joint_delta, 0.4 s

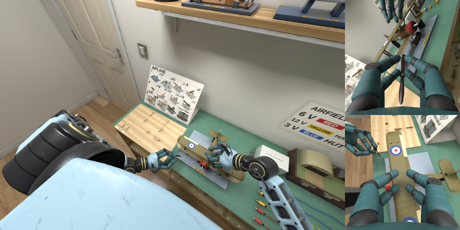R joints 14 32 -43 112 -125 63 -125, 391 -2 150, 13 66 -74, 98 -19 1, 14, tips 19 -15 131, 19 15 131, -19 15 131, -19 -16 131. L joints 12 64 -94 104 71 50 8, 295 160 83, 75 -63 -22, -56 -42 -72, 7, tips 19 12 131, 19 -11 131, -19 -12 131, -19 12 131. Torso joints 854. Base. Head 33 52. Camera 114 42 728, 52 34 -79, 54 -84 0

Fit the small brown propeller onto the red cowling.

R499499498495500497497499t500500500i500500500m500501501r500497501 L492430500444413524368501t500500500i500500500m500510497r500491497
